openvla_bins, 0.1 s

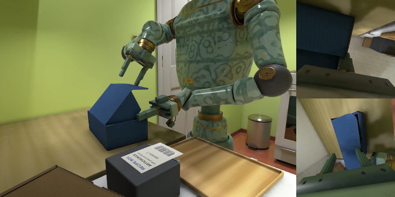R -70 -78 703, -44 89 -10, 74 43 52, 62. L -26 61 621, -83 28 -48, 53 15 -84, 0. Base. Camera 279, -3 -98 -20

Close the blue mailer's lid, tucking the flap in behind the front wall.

128 132 129 128 127 128 143 128 128 128 128 128 128 1 128 128 128
